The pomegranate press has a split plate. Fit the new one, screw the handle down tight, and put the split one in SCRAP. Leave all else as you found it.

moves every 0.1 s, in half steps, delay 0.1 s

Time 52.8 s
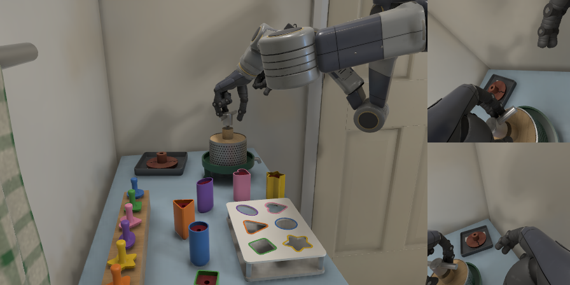C518 R530546527459574447421500561069t515505625i524589626m507589625r490540565l479539560e623566522 L512558498500600500583500445034t516478624i524432626m507427627r490457556l478458551e532509403

L579498470500504500500t499523500i500473499m499473496r500502506l501502506e501504481
R503498495 L561498453t499522500i499473498m499469495
L537498441500502500500t500514499i499483498m499478495l500500503
L508498437i500495500m499488497r500500502l500500502
L483498436t500501500i500502501m498497500r500500502e507498438
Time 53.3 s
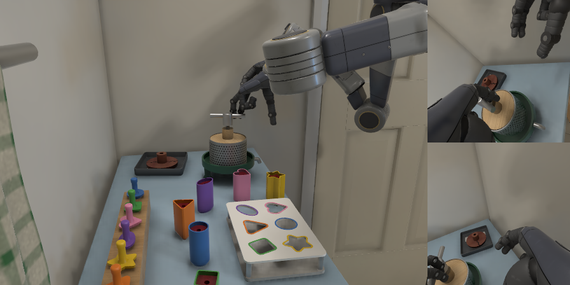C518 R531546527459574447421500561069t515505625i524589626m507589625r490540565l479539560e623566521 L528558488500600500581500442096t515506624i523397624m508388621r490460563l478460557e533510396

L457500446m496500501r500500502l501500502e506492444
L439502462m495503502r500500502
L435500490m497505502l501500501
L441498518m499506502
L456498542m500505502
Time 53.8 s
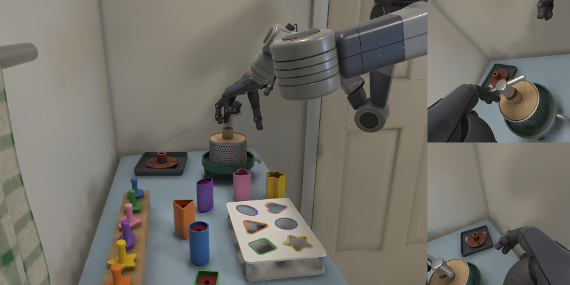C518 R531546526459574447421500561069t515505625i524589626m507589625r490540565l479539560e623566521 L517558479500600500582500442096t515507625i524399625m505392623r490460565l479461559e534510384

L475500557m501505502e490492557
L499500561e492492563
L523500558m501503500e495494560
L544498543i502498499
L559498524m501501500
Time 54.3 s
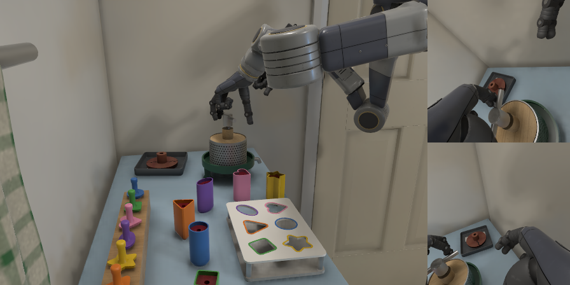C518 R530546526459574447421500561069t515505625i524589626m507589625r490540565l479539560e623566522 L513559494500600500582500443092t515507625i523399625m506399625r490460566l479461559e532508398

L566500497
L561500474
L542500452i500502501e501504462
L524500439e503500447
L498500436m499504500e505498438
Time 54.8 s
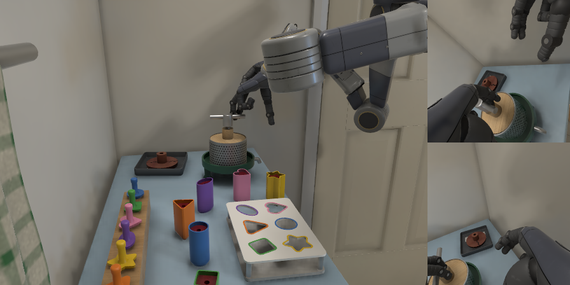C518 R531546527459574447421500561069t515505625i524589626m507589625r490540565l479539560e623566522 L526559491500600500582500442094t515507625i524399625m507397625r490460566l479461559e532510398

L474500439
L453500455
L441502478m498501500
L439502506
L446500529e492490529
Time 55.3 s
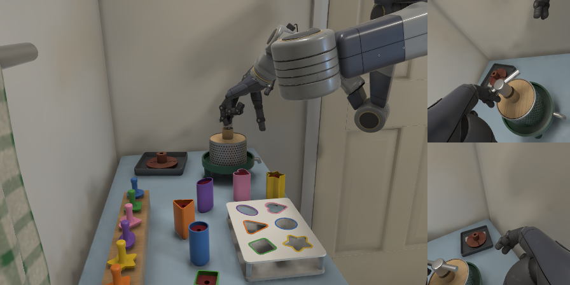C518 R531545526459574447421500561069t515505625i524589626m507589625r490540565l479539560e623566522 L517559479500600500582500442091t515507625i524400626m506402625r490460566l479461559e534510384

L464500548m499499500
L485498561m500498500
L512498563i500497499m501498500
L535498554m501499500
L554500534i501498499e499496540
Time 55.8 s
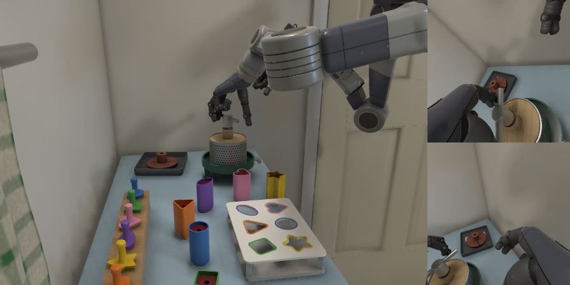C518 R530546526459574447421500561069t515505625i524589626m507589625r490540565l479539560e623566522 L512559493500600500582500443092t515507625i523400625m506400625r490460566l479461559e532509397

L564500512
L563500486
L553500461i501502501
L534500444i500502501e501502456
L514500435
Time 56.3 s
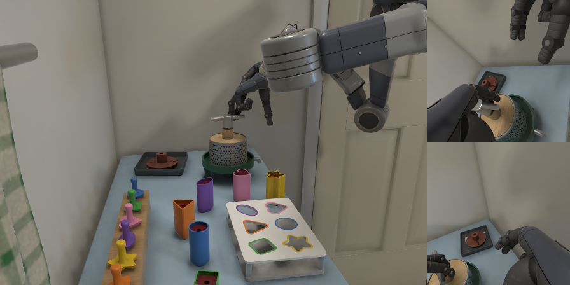C518 R531546527459574447421500561069t515505625i524589626m507589625r490540565l479539560e623566522 L525559493500600500582500442094t515507625i524398625m507397625r490460566l479461559e532510399

L487500435m499504501
L463500444
L444500466m498502500e506492463
L437502492e500490487
L442502517e496494514
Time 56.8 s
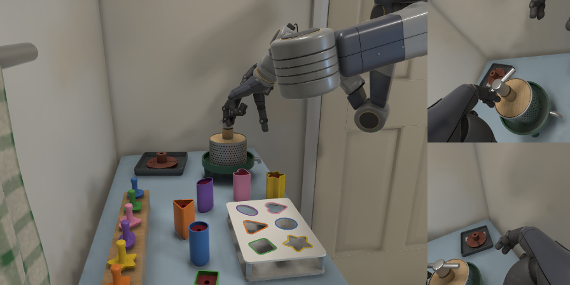C518 R531545526459574447421500561069t515505625i524589626m507589625r490540565l479539560e623566522 L518559479500600500582500442091t515507625i524399625m506402626r490460566l479461559e534510385

L453500539e492498538
L475498555m500498500e491498555
L498498563e492496565
L524498560e495496562
L545498547i501498499m501499500
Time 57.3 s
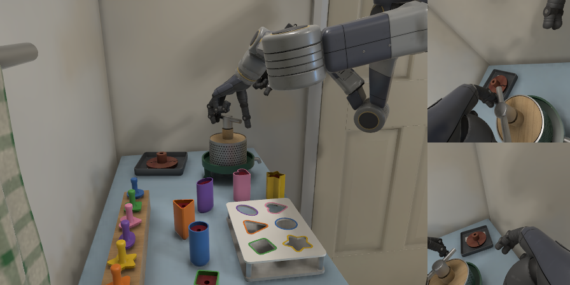C518 R530546526459574447421500561069t515505625i524589626m507589625r490540565l479539560e623566522 L510560490500600500582499443091t515507625i523401626m506400625r490460566l479461559e532508395

L559500524
L566500499
L559500472
L545500453e500500466
L524500439i500501501
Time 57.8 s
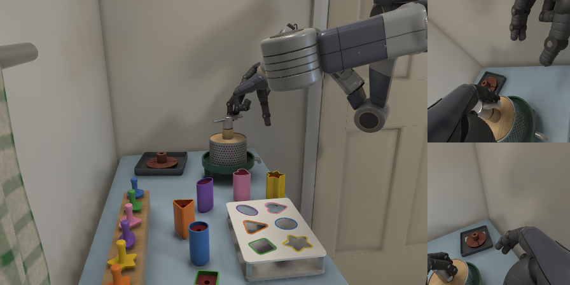C518 R531546527459574447421500561069t515505625i524589626m507589625r490540565l479539560e623566522 L525560493500600500582500442094t515507625i524399625m507396625r490460566l479461559e532510400

L502500435m499504501
L474500441
L453500453m498503500
L441500478e503490474
L438502504e497486503
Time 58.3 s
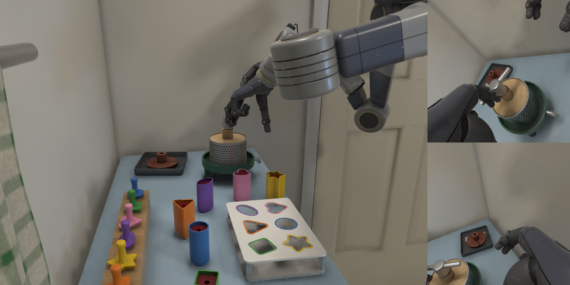C518 R531545526459574447421500561069t515505625i524589626m507589625r490540565l479539560e623566522 L522560480500600500582500442092t515507625i524399626m507401626r490460566l479461559e534510385

L446500529m499499500
L462500547
L487500560i500498499m500498500
L504498562501498502500
L502498541501486502500i501497499
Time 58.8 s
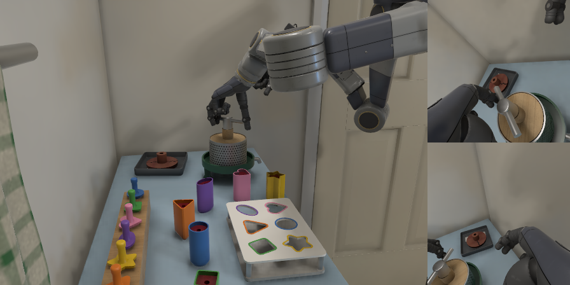C518 R530546526459574447421500561069t515505625i524589626m507589625r490540565l479539560e623566522 L510561490500600500582500443091t515507625i523401626m506400625r490460566l479461559e532509393

L490498515500476500500e498494536
L490498501500482500500
Li500501500
hold
hold
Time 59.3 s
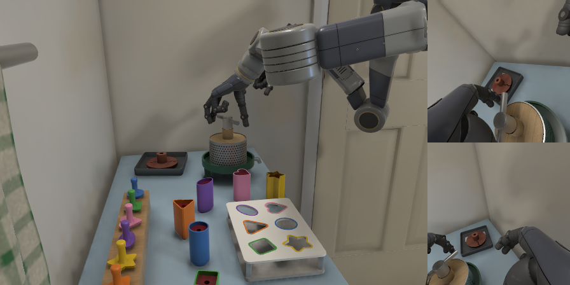C518 R531546527459574447421500561069t515505625i524589626m507589625r490540565l479539560e623566522 L508561493500600500588500453092t515507625i524399625m506400625r490460566l479461559e532508402

L500500500502496499500t500497500i500505500m501504500
L498500501500490500500t500489500i500513500m501512500
L498498501500490500500i500512500m500512500
L498498501501494502500t500491499i500510500m500511500
L498498501501504502500t500497499m500505500
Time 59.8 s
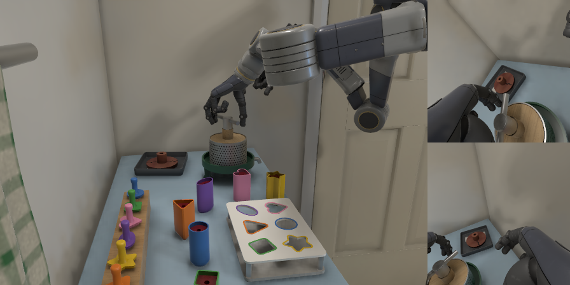C518 R531546526459574447421500561069t515505625i524589626m507589625r490540565l479539560e623566522 L508561494500600500591500458072t515498625i524411625m507410625r490460566l479461559e532508403

L498498501500514500500t500496500m500503500
L498498499500524500500t500496500i500502500m500502500
L499500498500532500500t500487500i499507500m500507499r500500498l500500498
L502500499500536500500t500497500i500502500m500502500r500500501l500501500e500498477
L499498498502536499500t499500500i500498500m500499500r500500501
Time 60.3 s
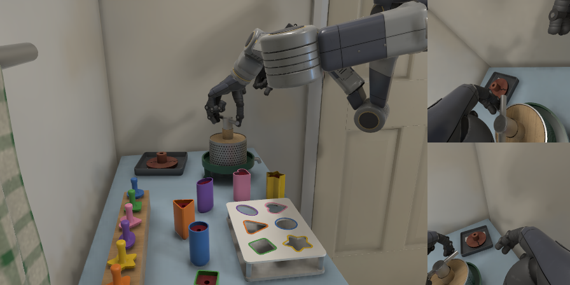C518 R531546526459574447421500561069t515505625i524589626m507589625r490540565l479539560e623566522 L507561494500600500581500441054t516488624i523419625m506418625r490460565l479461559e532509400

L499498498502536499500t498504500l500500501
L499498498500536500500t498503500
L501498498500536500500t498502500e500498487
L499498498500536500500
L499498498500536500500t498501500
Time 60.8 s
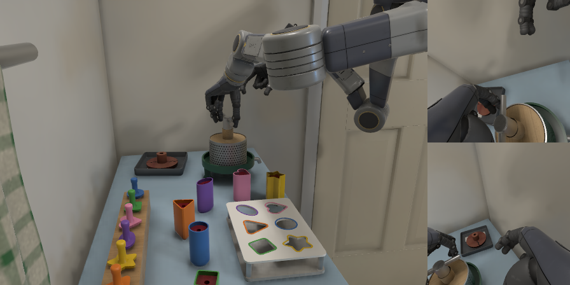C518 R531546526459574447421500561069t515505625i524589626m507589625r490540565l479539560e623566522 L507561495500600500556500417060t516491625i524416625m506416625r490460566l478461560e532508395

L500500500502536499500
L502498499502536499500t497500499
L502498499501536502500e500504506
L502500499501536502500
L499498498500538500500t497499500
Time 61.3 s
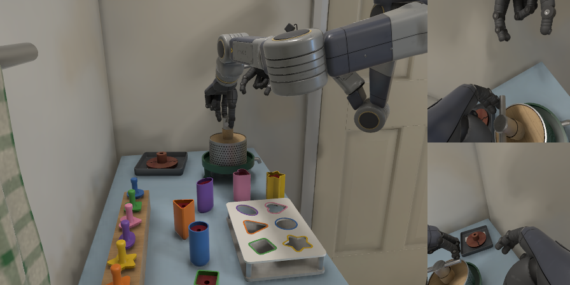C518 R531546526459574447421500561069t515505625i524589626m507589625r490540565l479539560e623566522 L507561495500600500526500403062t517492624i523416625m506416625r490460566l478461560e533510394

L500498500500538500500t495498500
L502500499500538500500t493498500
L502500499500538500500t491498500i502501500
L502500499500540500500t489498500
L502498499501538502500t492498500i502501500
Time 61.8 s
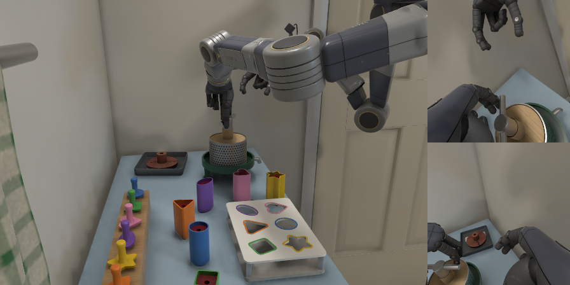C518 R531546526459574447421500561069t515505625i524589626m507589625r490540565l479539560e623566522 L507561495501600500493500400061t517492624i523415625m506416625r490460566l478461560e533513398

L502498499501536502500t492497499e497492532
L500498500500524500500t492497499i501502500
hold
Lt491497499
Lt490497499
L502498499498504501500t490496499i502502500
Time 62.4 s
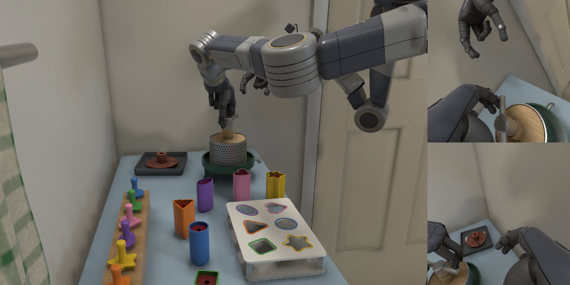C518 R531545526459574447421500561069t515505625i524589626m507589625r490540565l479539560e623566522 L507561496501600501473501404061t517492624i523415625m506416625r490460566l478461560e533512403

L502498499498516501500t489496499
L502498499499528502500
L502498499501530502500i502503500
L502498499500528500500t488496499
L502498499500520500500t487496499
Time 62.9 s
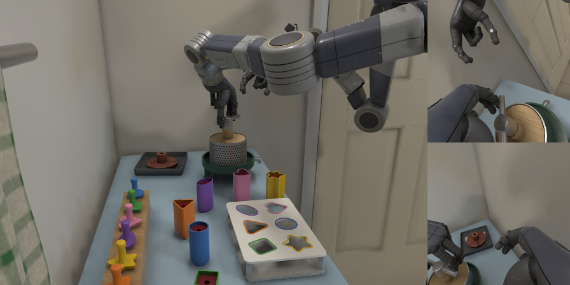C518 R531546526459574447421500561069t515505625i524589626m507589625r490540565l479539560e623566522 L507561496500600500461501408061t518491624i523415625m506416625r490460566l478461560e533512407

Lt485496499
Lt484495499i503503500
Lt483495499
L501500498498504501500t482500498i504499500m500495500
L501500498498492501500t480510498i504489500m500487500
L501500496500478500500t480519496i505480499m500481500
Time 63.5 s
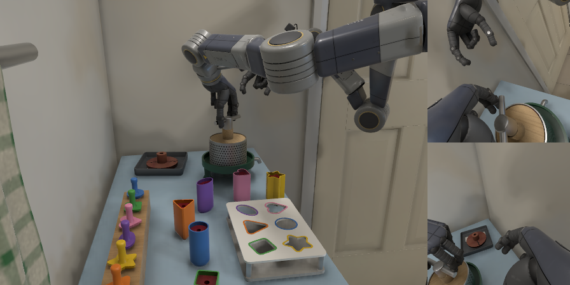C518 R531545526459574447421500561069t515505625i524589626m507589625r490540565l479539560e623566522 L507561496501600500456500410062t519492625i523415625m506415625r490460566l478461560e533511409

L503498495501470502500t482521494i504479498m500485500
L505490494501468502500t488517493i500489498e496494464
L507466496500476500500t500507497i497499500
L507440494500482500500t512500503
L510430478507484504500t514496505i498502501
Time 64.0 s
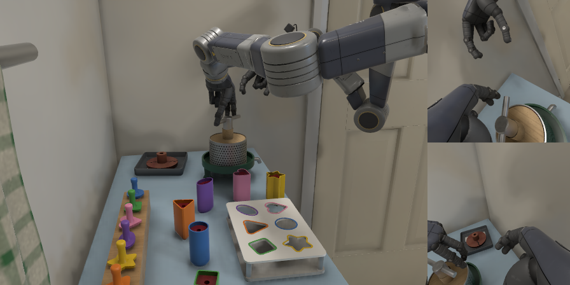C518 R530546526459574447421500561069t515505625i524589626m507589625r490540565l479539560e623566522 L507558495500600500481500402096t500515619i526394624m507396625r490460566l478461560e533511401

L515434458515482510500t511496504
L520452440521480515500e515504397
L524468432524482516500e528514390
L523476431524484518500e540524390
L524478432524484518500
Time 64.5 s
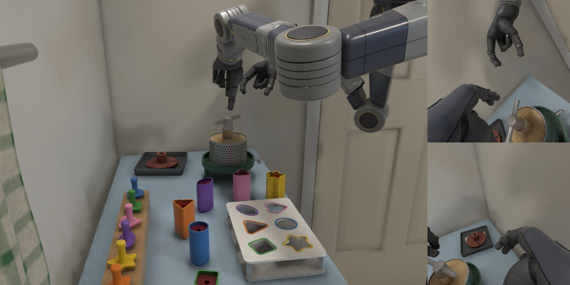C518 R531545526459574447421500561069t515505625i524589626m507589625r490540565l479539560e623566522 L510544486490599512496511401096t514511623i524396625m507396625r490460566l478461560e535509379

L524478434526484517500
L524478434526484517500
L524478434524484518500
L523478437522484517500e583544434
L519482451519488513500e573536451
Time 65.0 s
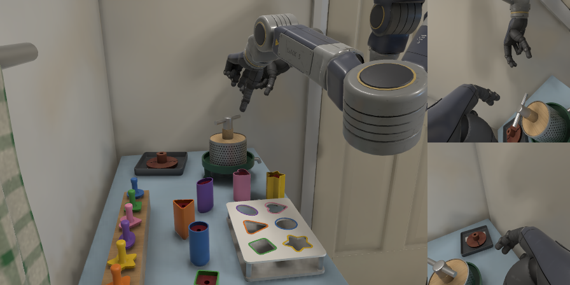C518 R531545526459574447421500561069t515505625i524589626m507589625r490540565l479539560e623566522 L516536467468589534508538408096t514511623i524396625m507396625r490460566l478461560e554521354

L514488464514492511500e557528468
L508494483507496504500
L503498495
hold
hold
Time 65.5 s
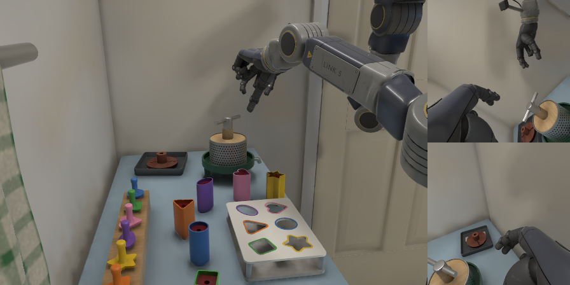C518 R531545526459574447421500561069t515505625i524589626m507589625r490540565l479539560e623566522 L518533459459582541511549413096t514511623i524396625m507396625r490460566l478461560e566527346

hold
hold
L502500501
L503500503
hold
hold
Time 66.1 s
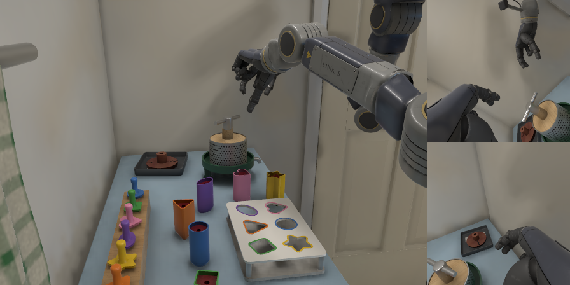C518 R531546526459574447421500561069t515505625i524589626m507589625r490540565l479539560e623566522 L518534459460582541511548413096t514511623i524396625m507396625r490460566l478461560e566527346

hold
hold
hold
hold
hold
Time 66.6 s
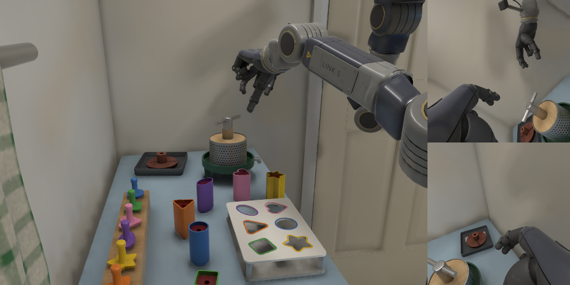C518 R531545526459574447421500561069t515505625i524589626m507589625r490540565l479539560e623566522 L518534459460582541511548413096t514511623i524396625m507396625r490460566l478461560e566527346

hold
hold
hold
hold
hold
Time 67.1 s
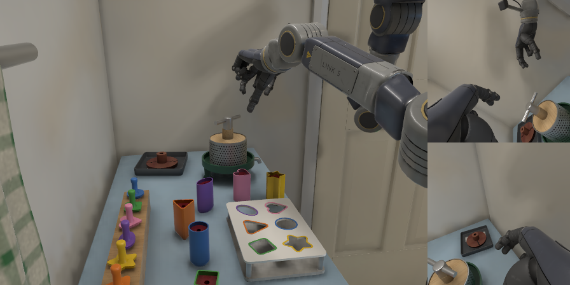C518 R531546526459574447421500561069t515505625i524589626m507589625r490540565l479539560e623566522 L518534459460582541511548413096t514511623i524396625m507396625r490460566l478461560e566527346

done
